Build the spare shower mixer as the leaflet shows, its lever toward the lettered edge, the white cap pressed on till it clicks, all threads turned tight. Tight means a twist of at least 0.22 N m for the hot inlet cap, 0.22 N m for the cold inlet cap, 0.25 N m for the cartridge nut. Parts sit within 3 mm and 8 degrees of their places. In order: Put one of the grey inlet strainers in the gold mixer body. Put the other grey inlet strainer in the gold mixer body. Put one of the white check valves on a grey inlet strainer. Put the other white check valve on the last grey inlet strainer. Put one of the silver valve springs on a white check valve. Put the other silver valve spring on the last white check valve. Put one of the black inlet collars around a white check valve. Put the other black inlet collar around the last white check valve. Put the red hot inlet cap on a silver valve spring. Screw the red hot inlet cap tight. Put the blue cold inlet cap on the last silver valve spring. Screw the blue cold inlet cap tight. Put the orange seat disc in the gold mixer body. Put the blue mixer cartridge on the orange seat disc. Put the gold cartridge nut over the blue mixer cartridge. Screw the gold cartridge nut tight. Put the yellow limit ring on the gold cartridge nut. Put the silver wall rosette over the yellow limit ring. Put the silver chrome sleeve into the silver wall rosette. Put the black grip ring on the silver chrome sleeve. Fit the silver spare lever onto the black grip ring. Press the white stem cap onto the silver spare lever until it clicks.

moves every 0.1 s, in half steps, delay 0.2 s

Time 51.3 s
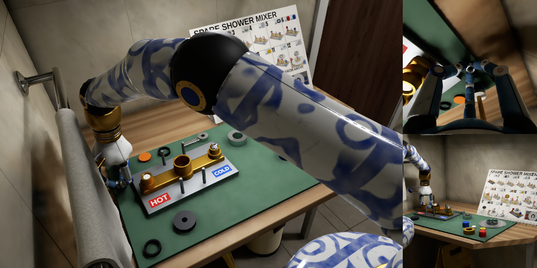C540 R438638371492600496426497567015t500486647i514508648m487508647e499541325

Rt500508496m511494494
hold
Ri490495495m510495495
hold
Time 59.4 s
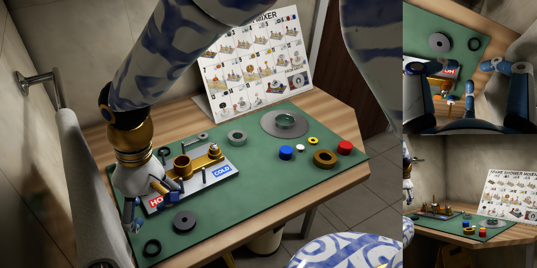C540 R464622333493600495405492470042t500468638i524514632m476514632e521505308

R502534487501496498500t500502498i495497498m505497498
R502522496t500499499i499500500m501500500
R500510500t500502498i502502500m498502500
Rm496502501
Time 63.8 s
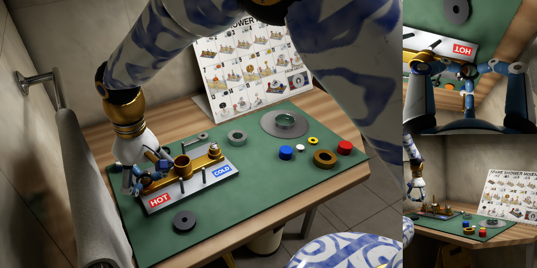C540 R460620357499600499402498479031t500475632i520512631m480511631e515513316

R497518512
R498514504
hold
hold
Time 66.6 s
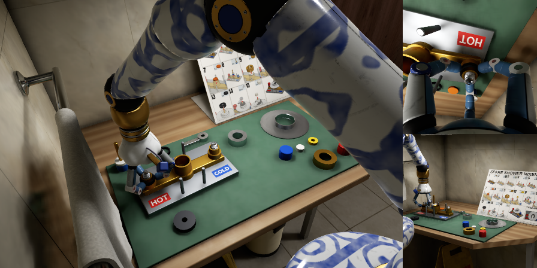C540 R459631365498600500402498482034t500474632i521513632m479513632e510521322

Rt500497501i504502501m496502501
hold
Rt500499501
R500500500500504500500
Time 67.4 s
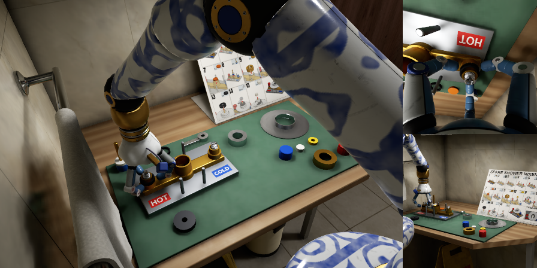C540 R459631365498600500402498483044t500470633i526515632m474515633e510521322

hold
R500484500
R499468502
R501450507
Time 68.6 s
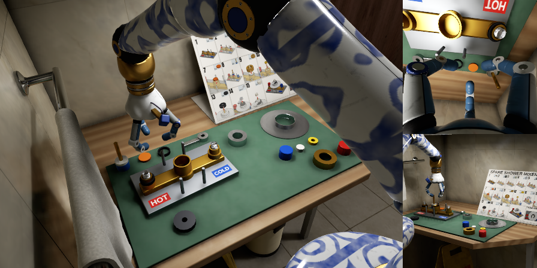C540 R462617385499600500400499492046t500469633i527515633m473516633e514524329

R506572538502508501500
R502560519502504501500
R499542506
R500520500
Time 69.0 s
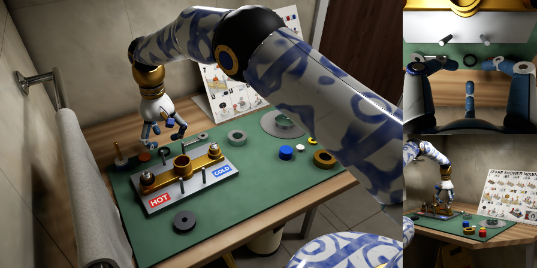C540 R465631400501600499400501502046t500469633i527515633m473516633e512539339

R500506500
hold
hold
R498506499
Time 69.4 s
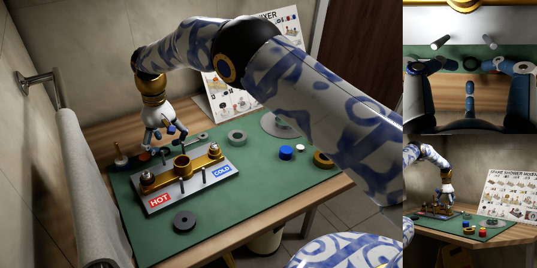C540 R465634400500600500400500503046t500469633i527515633m473516633e511543341

R498516499
R497528501
R497532501
R499526502
R500516500
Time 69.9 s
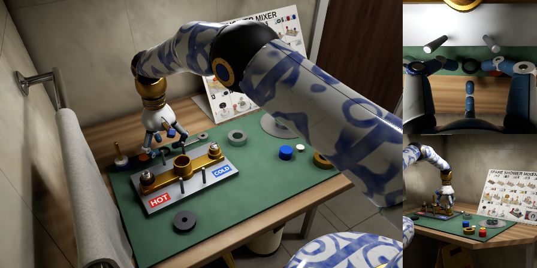C540 R464638400500600500400500503046t500469633i527515633m473516633e511545341

R500506500
hold
hold
hold
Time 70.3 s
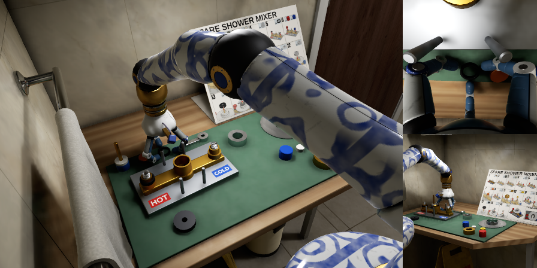C540 R464642400500600500400500503046t500469633i527515633m473516633e510547342

R500502500
R500504500
R501504498
R500500500
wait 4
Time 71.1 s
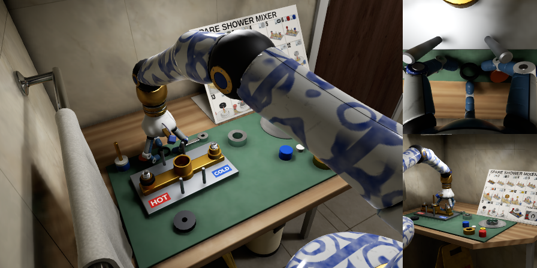C540 R464642400500600500400500503046t500469632i527515632m473516632e510547342

Rm499500500
R503500499t500503500i496498500m503498500
Rt500509500i492495500m508495500
Rt500500501i499499500m501499500
Rt500503499i495497498m505497498
Rt500503498i494497497m506497497
Rt500505498
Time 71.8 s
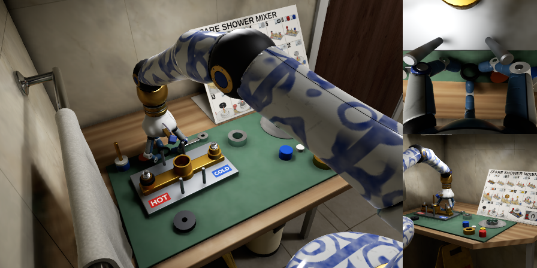C540 R464642400500600500400500503035t500474633i522512632m477513632e510547342

hold
hold
R500490500
R500478500
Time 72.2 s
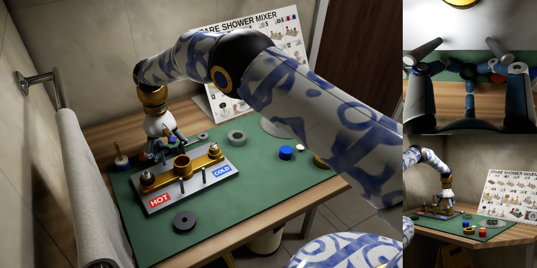C540 R464642400500600500400500503031t500475632i520511631m480512631e510547342

R500456500
R503438499
R516432494
R533434487
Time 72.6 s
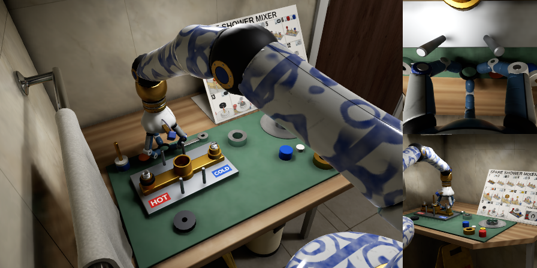C540 R464637400500600500400500503031t500475632i520511631m480512631e511544341

R561444478
R588456469
R605468462
R608480459
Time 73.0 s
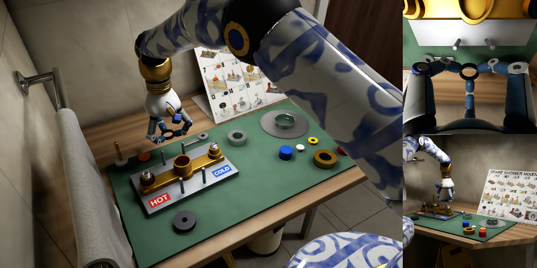C540 R471624398500600500400500503031t500475631i520511631m480512631e516530337

R597494464
R578506471
R548516483
R521518492
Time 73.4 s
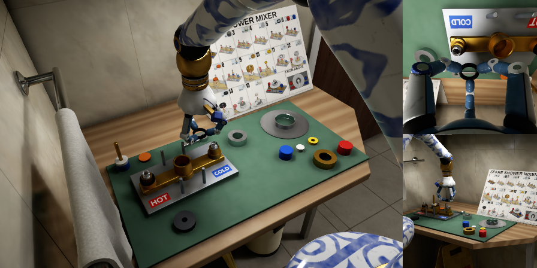C540 R493619390499600501400499503031t500475631i520511631m480512631e529513331

R505514498
hold
hold
hold
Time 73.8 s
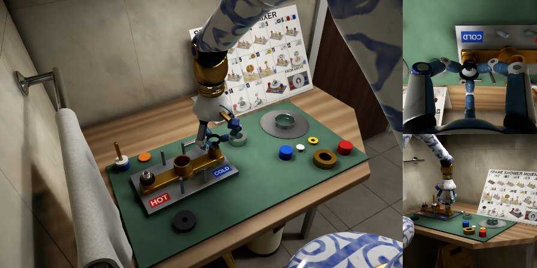C540 R500623387500600500400500503031t500475631i520511631m480512631e531511330

R500502500
R501504498
R501508498
R500510500
R500510500
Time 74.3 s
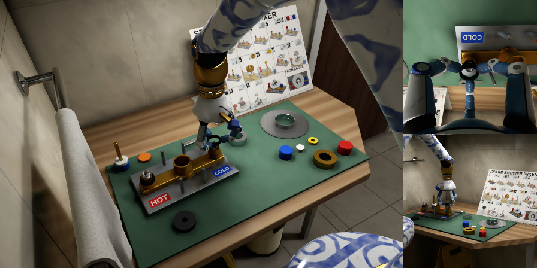C540 R500623387500600500400500503031t500475631i520511631m480512631e531511330

R501510498
R501510498
R500510500
R500510500
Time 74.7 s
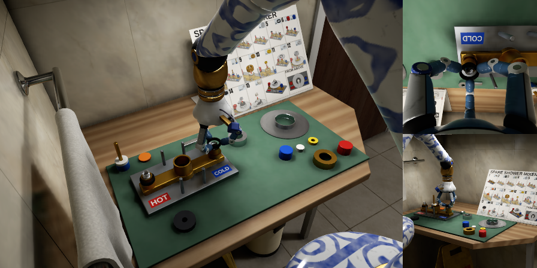C540 R500625387500600500400500503031t500475631i520511631m480512631e531512331

R500510500
R500510500
R500510500
R500510500
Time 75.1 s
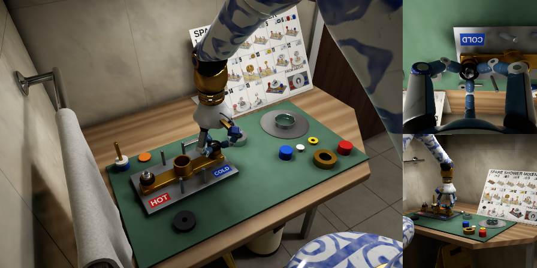C540 R500628387500600500400500503031t500475631i520511631m480512631e530513332

R501510498
R500510500
R500508500
R500506500500502500500t500501499i498499499m502498499
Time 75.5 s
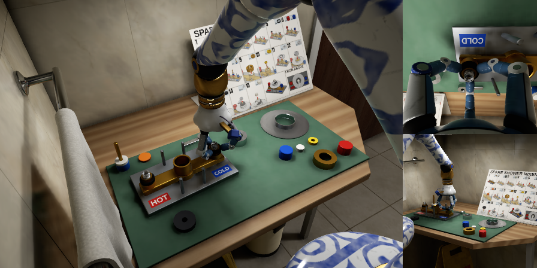C540 R500630387500600500400500503031t500475631i520511631m480512631e530514333

R500502500500504500500t500499500i499500500m501500500
R500500500i501501500m499501500
R500500500500498500500t500498500i502501500m498501500
Rt500498500i502501500m498501500
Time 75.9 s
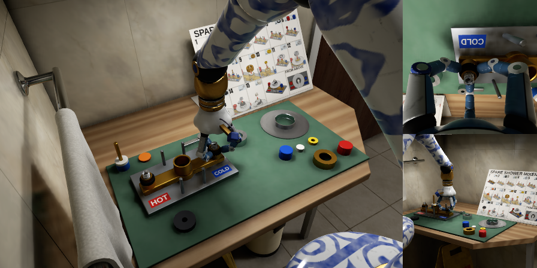C540 R500631387500600500400500504032t500475632i520511631m480512631e529515333

R500500500500498500500t500497500i503502500m497502500
Ri504502500m497502500
Rt500498501i504502501m497502501
Ri503502501
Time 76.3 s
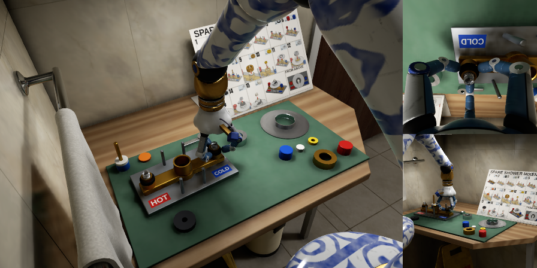C540 R500631387500600500400500503037t500472632i522513631m478513631e529515333

R500492500t500499501m498501501
R501478498t500499500
R505462498
R515448501
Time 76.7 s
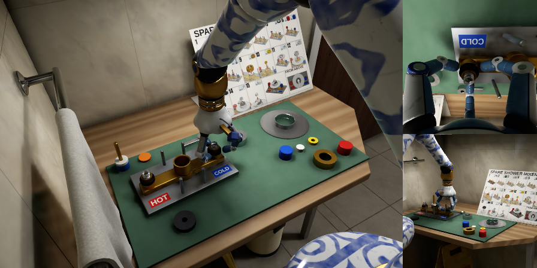C540 R500631387500600500400500503043t500470633i526515632m475515632e529515333

R539448503500498500500t500499500i502501500m499501500
R569460504
R595476506500496500500e544472488
R615492506500492500500
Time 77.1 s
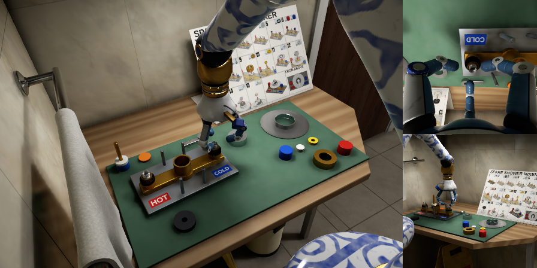C540 R504621387500600500400500503045t500469632i526515632m474515632e534509330

R621504507499490497500
R624512506499490497500
R624516506500490500500
R624516506500490500500
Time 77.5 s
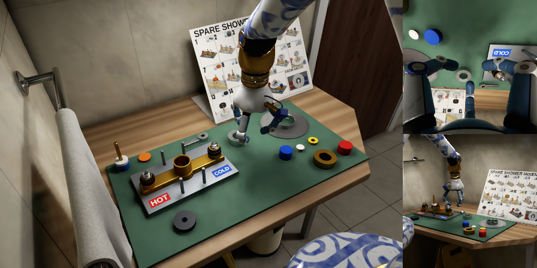C540 R527619388500600500400500498047t500469632i528516632m473516632e545504328

R622516505499490497500
R624516506499490497500
R624518506501490498500
R624518506501492498500
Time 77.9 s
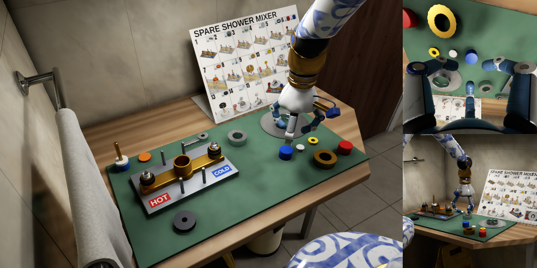C540 R553622390500600500401500490047t500469632i528516632m473516632e556503331

R613520505500494500500
R598524505
R570528502501498498500
R535528501
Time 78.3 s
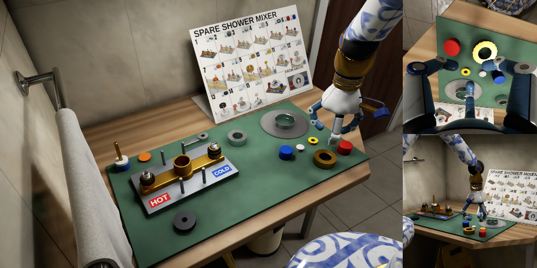C540 R579626391499600500401499483047t500469632i528516632m473516632e569506335

R511520501e498512514
R502510501
hold
hold
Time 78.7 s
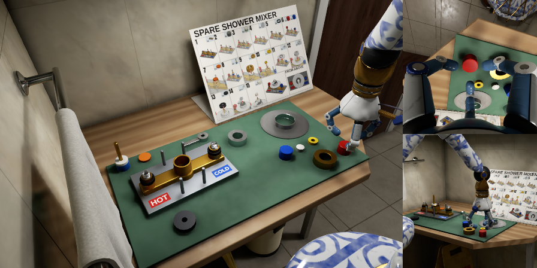C540 R588631391500600500402500482047t500469632i528516632m473516632e574509339

R500506500
R498516499
R498528499
R498532499
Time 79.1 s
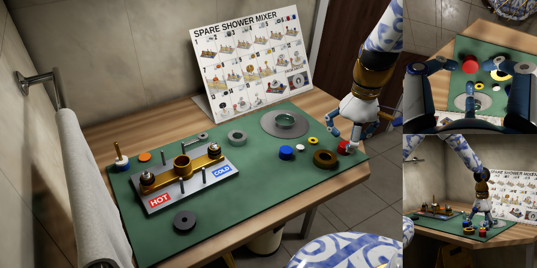C540 R588633391500600500402500483047t500469632i528516632m473516632e573509339

R500526500
R500516500
R500508500
hold
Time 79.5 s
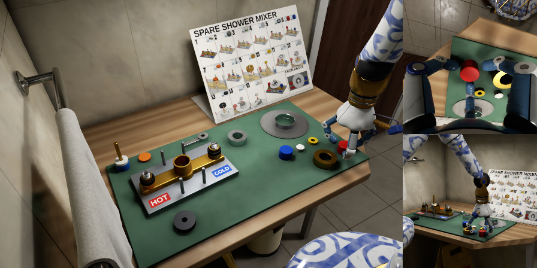C540 R588639391500600500402500483047t500469632i528516632m473516632e574512342

hold
Rt500501500i498499500m502498500
Rt500507500i493496500m507496500
Rt500511500i490494500m509494500
Rt500506500m504498500
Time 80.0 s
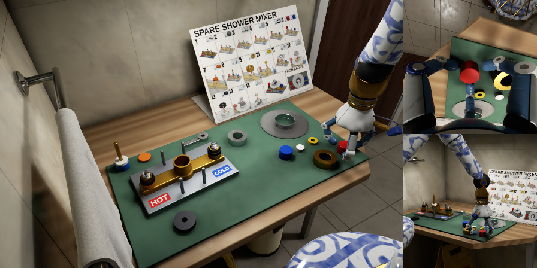C540 R588640391500600500402500483045t500469632i527516632m474515632e574513343

Rt500504500i496498500m504497500
Rt500499499i499499499m502499499
Rt500503497i495497496m507496496
Rt500504497i493496495m508495495
hold
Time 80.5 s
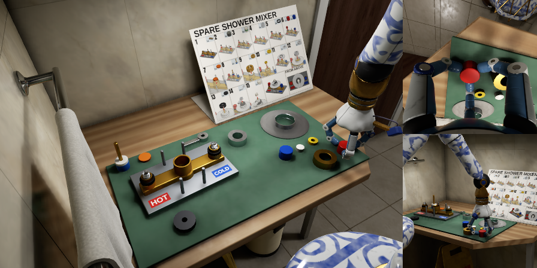C540 R588640391500600500402500483031t500476633i520512633m479512633e574513343

Rt500505498i492496496m508496496
Rt500506498m508496496
hold
Rm508495496
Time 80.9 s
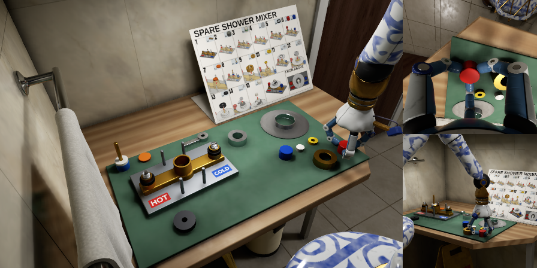C540 R588640391500600500402500483030t500477632i520511631m481511632e574513343

R500498500t500506497i492496496
R500490500i491495496
R496480498m509494495
R480468495500498500500
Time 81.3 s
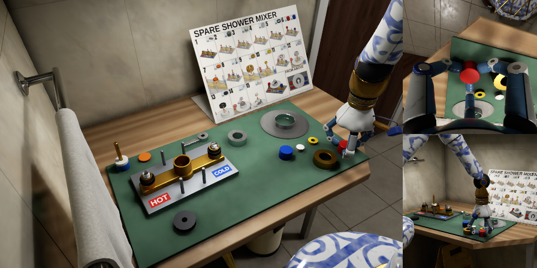C540 R588639391500600500402500483029t500477632i520511631m481511632e574513343

R458460491500494500500i491495495
R426460487500486500500
R400468481500478500500t500507497i490495495
R384476478498466499500t500507496m510494494
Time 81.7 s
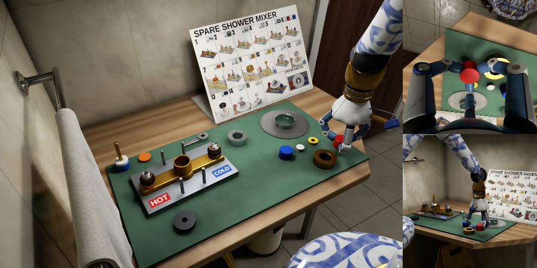C540 R582632390500600501402500479029t500477632i520511632m481511632e571509339

R381482476497456501500i490495494
R382486474499450502500
R381484476500442500500
R379484475500438500500
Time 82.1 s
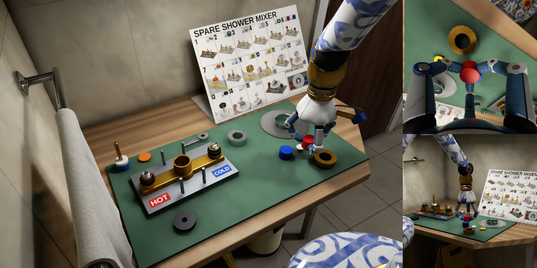C540 R557627385500600500411500454029t500477632i520511632m481511632e562504332

R378486477499434502500
R381486476499430502500e462500491
R382486474500428500500
R381486476500430500500
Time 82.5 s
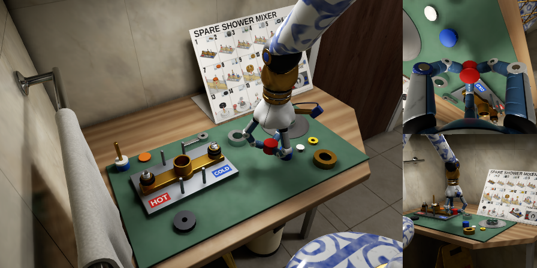C540 R532624380500600500443500418029t500477632i520511632m481511632e554502329

R381486476499432502500
R381484476499434502500
R382486474500438500500
R382486474500444500500
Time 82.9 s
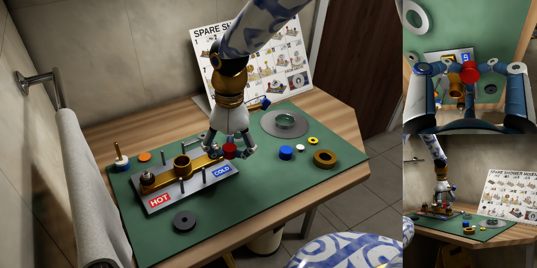C540 R509622375500600500485500401029t500477632i520511632m481511632e545503328

R382486474499450502500
R382486474499460502500
R385488476501468503500
R399496478501478503500
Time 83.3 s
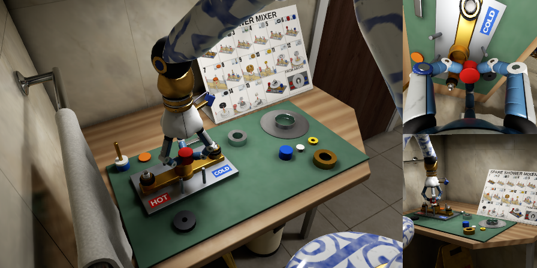C540 R480618369501600500532499405029t500477632i520511632m481511632e536509330

R421506484501488503500
R452514490
R478518496500498500500
R494512499
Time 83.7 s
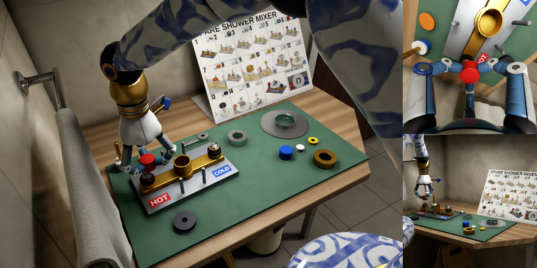C540 R462618365500600500545500411029t500477632i520511632m481511632e525516332

R499504502501500503500
R502500501
hold
hold
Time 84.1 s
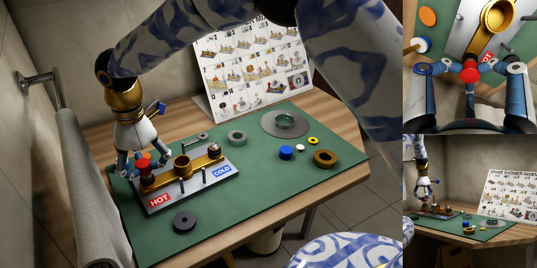C540 R459620365500600500546500411029t500477632i520511632m481511632e522519332

R501504498
R501506498
R500508500
R502510501
R503510499
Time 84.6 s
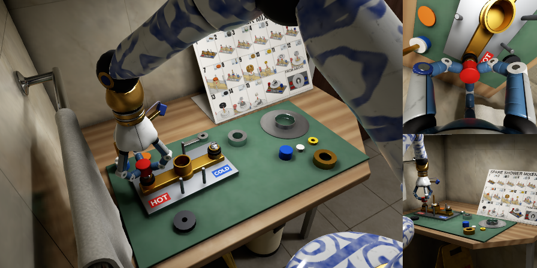C540 R459621364499600500546500411029t500477632i520511632m481511632e522519332

R501510498
R500508500
R500508500
R500508500
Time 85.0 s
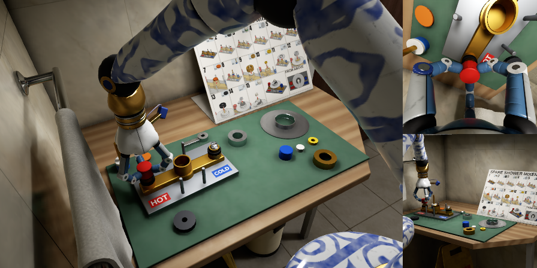C540 R459623364500600500546500411029t500477632i520511632m481511632e522519333

R500510500
R500508500
R500508500
hold
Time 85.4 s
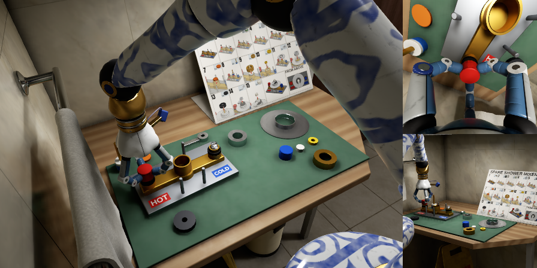C540 R459625364500600500546500411029t500477632i520511632m481511632e521520333

hold
R500504500500528500500
R500504500498558499500e484496481
R501502498498584499500t500507497i490494495m509493495
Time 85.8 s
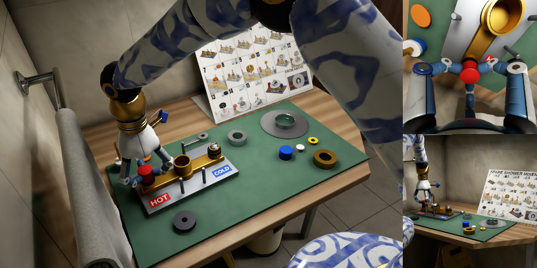C540 R459626364499600500546500411029t500477632i519511631m481511632e521521333

R501502498500602500500
R501504498500612500500
R501504498498614499500
R501504498498612499500
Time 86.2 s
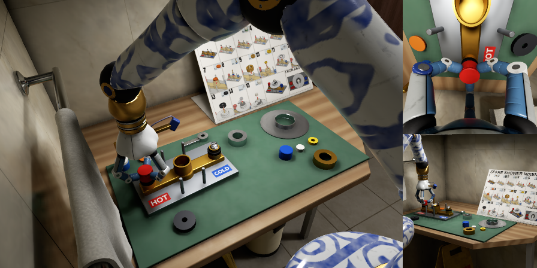C540 R459626364500600500490500400029t500477632i520510631m481511632e518519329

R501504498500612500500
R501504498499614502500
R501504498497614501500
R502504496497614501500
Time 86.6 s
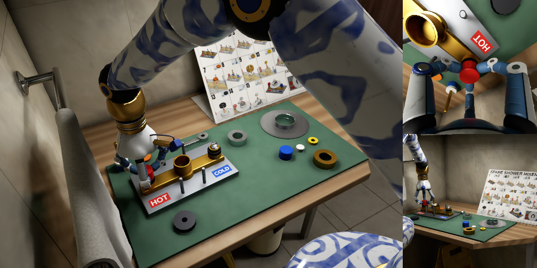C540 R459626365500600501419500441029t500477632i519510631m481511632e514519324

R502504496498612499500e474506470
R500504496498612499500
R500504496500612500500
R500504496500614500500
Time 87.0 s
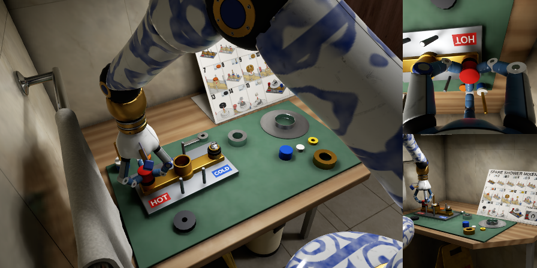C540 R459626365500600500401500510029t500477632i519510632m481511632e510519319

R500504496500614500500
R500504496499614502500
R500504496499612502500
R500504496498612499500
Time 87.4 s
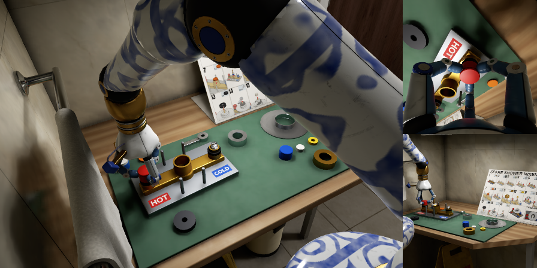C540 R459626365500600500450500587029t500477632i519511632m481511632e505521313

R500506496498614499500m509492494
R498506495500614500500e475516468
R499506493500614500500
R499506493500612500500
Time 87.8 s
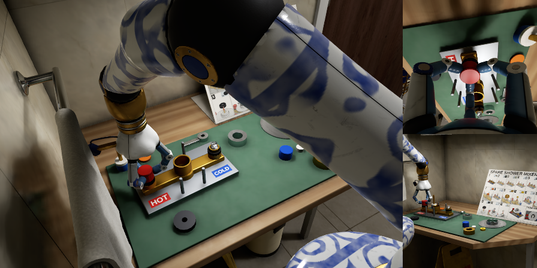C540 R459626365500600500531500595029t500478632i520511632m481511632e502523309

R498506495500612500500
R498506495498602499500
R498506495498586499500t500505498i491496495m506493496
R498506495500554500500t500502499i497499499m502498499
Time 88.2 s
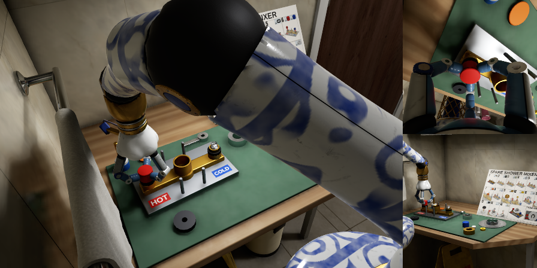C540 R459626365500600500591500541029t500478631i520510632m481511631e497526303

Rt500499500i500500501m499500500
R500504496500474500500i501500500m499501500e498502499
R500504496500434500500t500498500i501501500m498501500
R499502497501406498500t500498500i501501500m498501500
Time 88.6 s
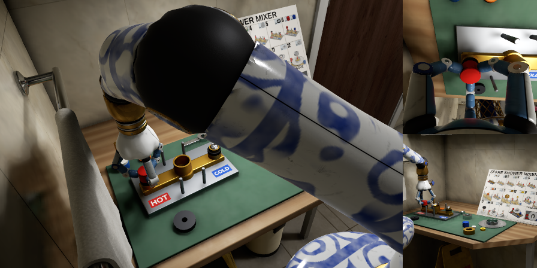C540 R459626365500600500600500501029t500477632i521511632m482512631e496528301

R498500499501392498500t500495501i503501500m495502501
R498500499500388500500i503501500m495502501
R500498500500388500500
R502498501500388500500
